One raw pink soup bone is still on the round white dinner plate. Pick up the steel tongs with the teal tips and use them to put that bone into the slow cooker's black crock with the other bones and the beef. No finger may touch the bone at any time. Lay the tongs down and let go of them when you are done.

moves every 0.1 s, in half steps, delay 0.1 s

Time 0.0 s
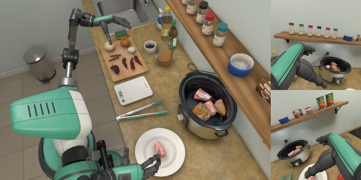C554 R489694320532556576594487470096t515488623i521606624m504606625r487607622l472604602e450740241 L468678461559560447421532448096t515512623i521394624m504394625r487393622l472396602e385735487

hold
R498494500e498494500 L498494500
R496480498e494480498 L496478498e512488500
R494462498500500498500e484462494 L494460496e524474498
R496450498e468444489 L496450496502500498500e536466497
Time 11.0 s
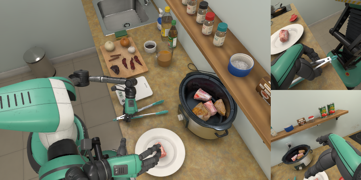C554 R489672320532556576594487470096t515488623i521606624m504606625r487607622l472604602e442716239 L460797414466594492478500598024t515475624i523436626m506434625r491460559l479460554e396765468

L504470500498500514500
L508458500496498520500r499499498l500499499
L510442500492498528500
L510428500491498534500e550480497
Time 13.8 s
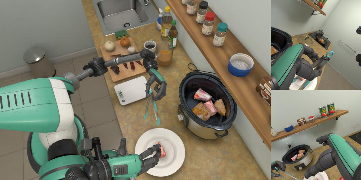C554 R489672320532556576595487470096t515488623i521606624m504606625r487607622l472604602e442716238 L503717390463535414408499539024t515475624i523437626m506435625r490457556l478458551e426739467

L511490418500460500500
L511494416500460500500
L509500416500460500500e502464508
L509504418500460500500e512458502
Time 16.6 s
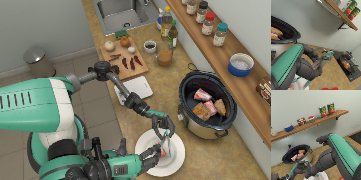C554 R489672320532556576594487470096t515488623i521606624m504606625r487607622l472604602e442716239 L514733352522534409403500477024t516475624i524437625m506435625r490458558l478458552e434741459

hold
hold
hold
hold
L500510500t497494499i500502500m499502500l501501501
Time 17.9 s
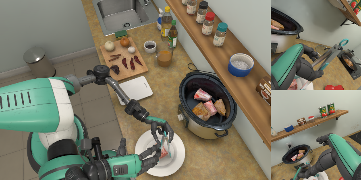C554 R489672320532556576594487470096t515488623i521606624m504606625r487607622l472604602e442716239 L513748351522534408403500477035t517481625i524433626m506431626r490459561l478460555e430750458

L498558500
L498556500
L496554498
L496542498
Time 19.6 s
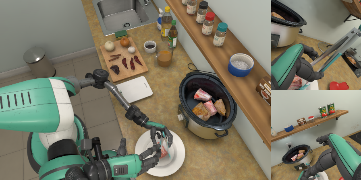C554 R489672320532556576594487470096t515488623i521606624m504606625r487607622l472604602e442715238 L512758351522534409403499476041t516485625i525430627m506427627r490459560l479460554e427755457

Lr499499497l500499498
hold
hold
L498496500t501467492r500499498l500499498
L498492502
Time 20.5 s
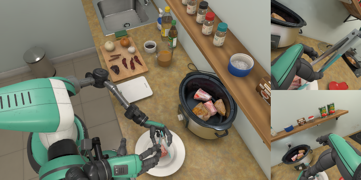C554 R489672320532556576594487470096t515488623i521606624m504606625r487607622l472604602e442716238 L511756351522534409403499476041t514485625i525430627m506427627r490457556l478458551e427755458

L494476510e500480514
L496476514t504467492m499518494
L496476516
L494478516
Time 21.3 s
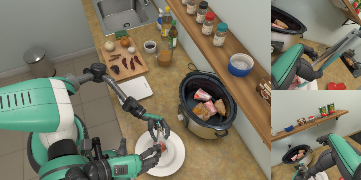C554 R489672320532556576594487470096t515488623i521606624m504606625r487607622l472604602e442716239 L509747358522534409403500476010t516465622i524440624m506439624r490457556l478458551e424747465

L494486526t502490497i498510497m500507497
L494488524t501490497
L494490524t501488497i499510497m500507498
L494492522t501486495i499510497m500507498
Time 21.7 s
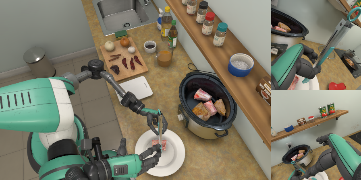C554 R489672320532556576594487470096t515488623i521606624m504606625r487607622l472604602e442716239 L508744363522534409403500476010t516466623i523441624m506441623r490457556l478458551e421744469

L494496524
L494498522t501484495i499510497m500507498
L494498518
L496498512e490488510
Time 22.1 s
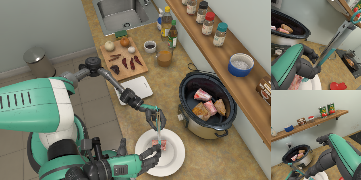C554 R489672320532556576594487470096t515488623i521606624m504606625r487607622l472604602e442716239 L507744368522535409403500477010t516467623i524442625m506442624r490457556l478458551e418743472

L498498508e496490506
Le498496502
L500500500
hold
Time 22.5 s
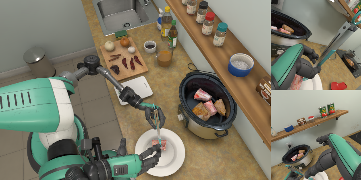C554 R489672320532556576595487470096t515488623i521606624m504606625r487607622l472604602e443716239 L506744369522535409403500477010t516467623i524442625m506441624r490457556l478458551e417741472

hold
hold
L500494500
L498488500
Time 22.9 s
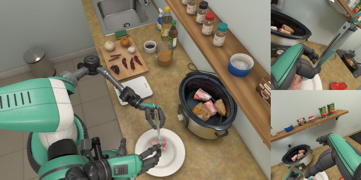C554 R489672320532556576594487470096t515488623i521606624m504606625r487607622l472604602e443716239 L506743369522535409403500477010t516467623i524442625m506441624r490457556l478458551e417741472

L498482504502502498500
L500480510502506498500
L500480518506512496500
L500484524508518494500t502485495i498508497m500506497
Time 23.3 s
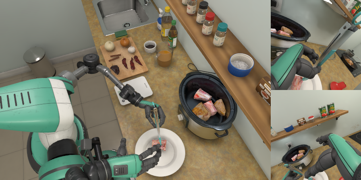C554 R489672320532556576594487470096t515488623i521606624m504606625r487607622l472604602e443716239 L506740371518537409402502481010t516467623i524442625m506441624r490457556l478458551e417737474

L501494530510524494500
L503504536512526492500
L505508540514526490500
L505512538516528490500
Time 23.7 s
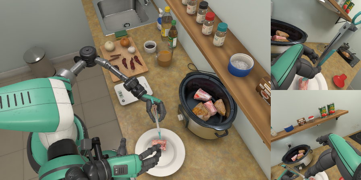C554 R489672320532556576594487470096t515488623i521606624m504606625r487607622l472604602e443716239 L506741378504545411400508500010t516467623i524442625m506442624r490457556l478458551e415727477

L501514538516532490500
L499516536516534490500
L499514536516534490500
L499514536516534490500
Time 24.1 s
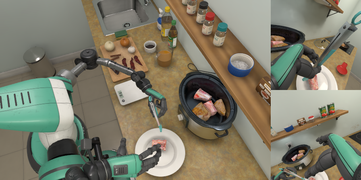C554 R489672320532556576594487470096t515488623i521606624m504606625r487607622l472604602e443716239 L506745386487555418404513524010t516467623i524442625m506442624r490457556l478458551e416734475

L501514538516534488500
L501514536516534488500
L499516536516534490500
L499516538516534490500e528492484
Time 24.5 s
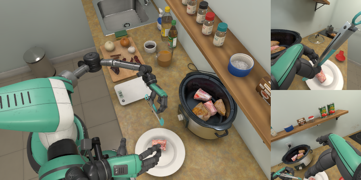C554 R489672320532556576594487470096t515488623i521606624m504606625r487607622l472604602e443716239 L506749394472565430414515548010t516467623i524442625m506442624r490457556l478458551e421736472

L501516538516532490500
L501516536518532488500
L499516534518532488500
L499514534516534490500
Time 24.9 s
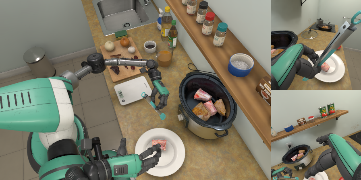C554 R489672320532556576594487470096t515488623i521606624m504606625r487607622l472604602e443716239 L506753402464574444427515567010t516467623i524442625m506442624r490457556l478458551e425734469

L499516536516534490500
L499516536516532490500
L497516534518532490500
L497516534518532490500
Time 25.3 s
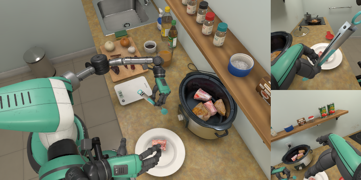C554 R489672320532556576594487470096t515488623i521606624m504606625r487607622l472604602e443716239 L505757411457583465448509585010t516467623i524442625m506442624r490457556l478458551e433731463

L495520532516530490500
L494524528514528490500
L488532522514524492500e504494496
L480540516512518492500e494504508
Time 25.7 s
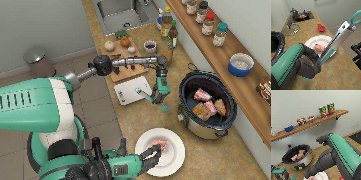C554 R489672320532556576594487470096t515488623i521606624m504606625r487607622l472604602e442716238 L504763418457589483467503594010t516467623i524442625m506441624r490457556l478458551e437729460

L474548506508512494500e478512518
L468554497504506494500
L464562491502502494500
L464562489502500494500t501485495m499505499
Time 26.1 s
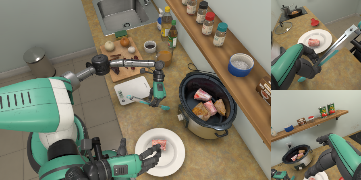C554 R489672320532556576594487470096t515488623i521606624m504606625r487607622l472604602e443716239 L499772419461591489473500596010t516467623i524442625m506442624r490457556l478458551e433732463

L466560489502500496500t500489497i499507498m499503500r500499500
L468556491502500496500t500491497i499506498m500502500
L472552492502500494500
L476548494502498494500t501490497
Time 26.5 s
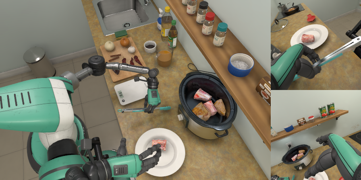C554 R489672320532556576595487470096t515488623i521606624m504606625r487607622l472604602e443716239 L491786417465593491473500596010t515467623i524442625m506441625r490457556l478458551e424739469

L480542494500500494500t501488496i499507497m500504498
L484538496500500494500t501486496i499508497m499505498
L490530498t502485495
L496522498502500498500i498508497e494500504
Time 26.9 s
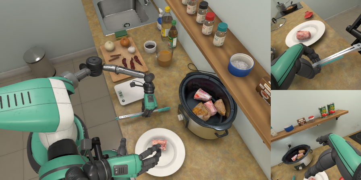C554 R489672320532556576594487470096t515488623i521606624m504606625r487607622l472604602e443716239 L488795416469595491473501596010t515467623i524442625m506441625r490457556l478458551e420743470

L498514498502500498500t502484495i498510497m500506498
L500508500
L500504500
hold
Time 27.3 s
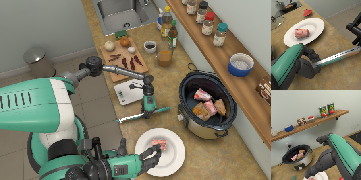C554 R489672320532556576594487470096t515488623i521606624m504606625r487607622l472604602e442715238 L488797416470595492473500596010t515467624i524443625m506442625r490457556l478458551e420742471

hold
Lt502485496i498509497
Lt501493498i499504499m500503499
Lt500501500i500499500m500499500
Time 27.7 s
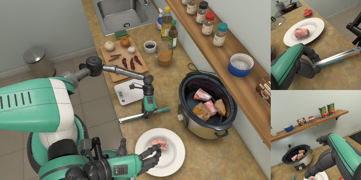C554 R489672320532556576594487470096t515488623i521606624m504606625r487607622l472604602e442715238 L488797415470595492473500596010t515467624i524442626m506441625r490457556l478458551e420742471

hold
Lt500501500i500498500m500498500
Lt500500499i500499499m500499499
Lt500500499i500497499m500498499
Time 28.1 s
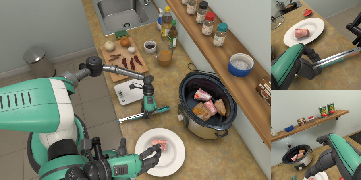C554 R489672320532556576594487470096t515488623i521606624m504606625r487607622l472604602e442715238 L488797416470595491473500596021t515474625i525438626m506437626r490457556l478458551e420742471

Lt500506499i500489499m500491499r500502504l500502503
Lt501512499i499484499m500484499l501503505
Lt501518499i499478498m500480498r500502507l501503505
Lt501518499i498479498m499480498r500500504l501501505
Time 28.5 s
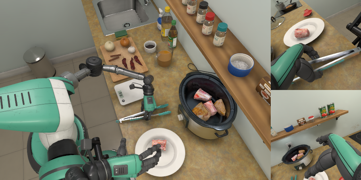C554 R489672320532556576594487470096t515488623i521606624m504606625r487607622l472604602e442715238 L488797415470595492473500596052t515488624i524422625m507420625r490459560l478461555e420742471

Lt501513499i499489499m499486498r500500502
Lt500501500i500500501m500498501r500500502l500500503
L498494500t500494501m500506502r500500502
L498488500500500498500i501505501
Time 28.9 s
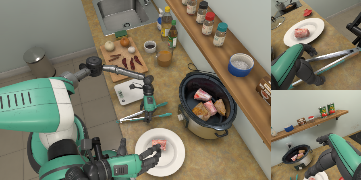C554 R489672320532556576594487470096t515488623i521606624m504606625r487607622l472604602e442715238 L488797415470595492473500596068t515496624i524413625m506411625r490459564l478461559e420742471

L498474500t500495501r500500502
L498462500
L488456496500500502500r500501501
L474460492r500501501
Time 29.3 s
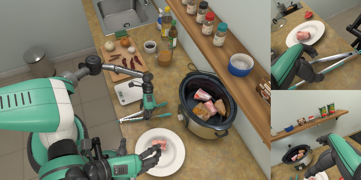C554 R489672320532556576594487470096t515488623i521606624m504606625r487607622l472604602e442715238 L487790415470595492473500596060t515491625i524416625m506415625r490459565l478461559e419740472

L456472487498500502500
L440484485498500502500
L430494481498500504500
L426500479e452490523
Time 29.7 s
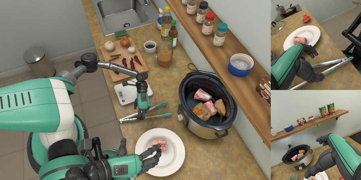C554 R489672320532556576595487470096t515488623i521606624m504606625r487607622l472604602e442715238 L475786412469595491473500596060t515491625i524416625m506415625r490460566l478461559e411739477

L436504481500500504500
L450508485
L468510491
L482508496
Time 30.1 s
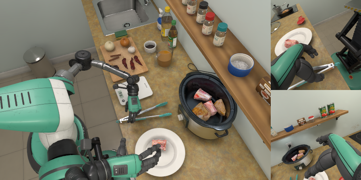C554 R489672320532556576594487470096t515488623i521606624m504606625r487607622l472604602e442715238 L465787409468594491473500596060t515491625i524416625m506415625r490460566l478461559e403738480

hold
L498502500
hold
hold
Li500502501m500501500
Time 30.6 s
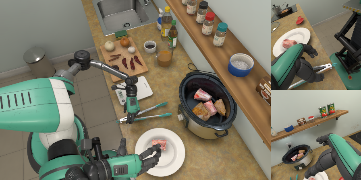C554 R489672320532556576594487470096t515488623i521606624m504606625r487607622l472604602e442715238 L464788409468594491473500596060t515491625i524416625m506415625r490460566l478461559e403738480

Lt500494500i500506501m500505500
Lt500491500
Lt500496500i500505500m501505500
Lt500496500i500505500m501505500
Lt500501500i500502500m500502500
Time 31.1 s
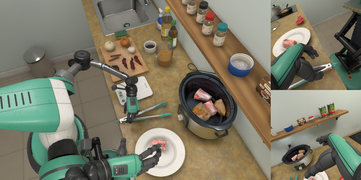C554 R489672320532556576594487470096t515488623i521606624m504606625r487607622l472604602e442715238 L464788409468594491473500596048t515484625i524422626m506420625r490460566l478461559e403738480

Lt500491499i499505499m500504499r500500499
Lt500498500i500501500m500502500r499500500
Lt500494499i499504499m500504499r500500499
Lt500502500i500499500m500501500r500500501
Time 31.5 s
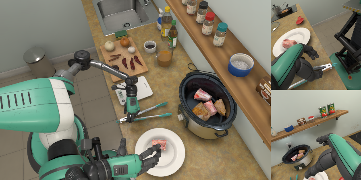C554 R489672320532556576594487470096t515488623i521606624m504606625r487607622l472604602e442715238 L464788409468594491473500596039t515480624i524426625m506425625r490460566l478461559e403738480

hold
hold
L502506502500502500500
L504512506500504502500
L506520508500508502500
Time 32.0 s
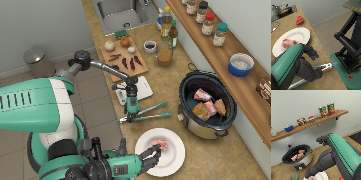C554 R489672320532556576594487470096t515488623i521606624m504606625r487607622l472604602e442715238 L464789410467594491474500597041t515481624i524425625m506425625r490460566l478461559e404738480

L508524508498508500500
L506520506500506500500
L502512504
hold
